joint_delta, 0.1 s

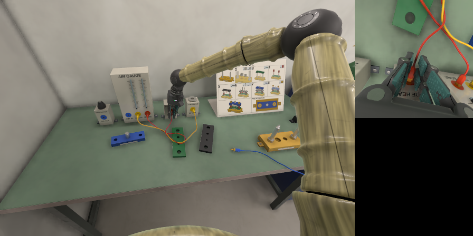R joints 121 22 41 91 -51 -49 43, 826 -73 73, 5 17 -98, 0 98 17, 14. Torso joints 665. Base. Camera 135 -12 621, 76 -10 -64, -14 -99 0

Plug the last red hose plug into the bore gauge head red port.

R501501499502500501500519 B500500500
